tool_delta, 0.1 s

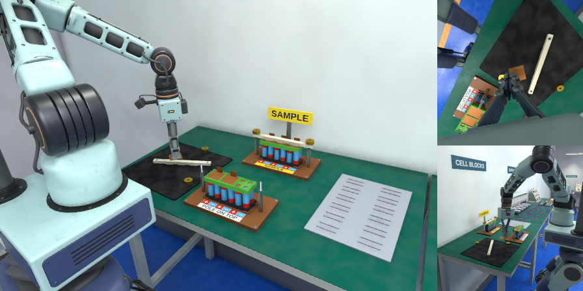R -160 418 828, 0 100 1, -26 -1 97, 0. Base. Camera 1300, -3 44 90, 100 6 0

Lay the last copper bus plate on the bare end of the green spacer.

R471466477501500460500 B500500500
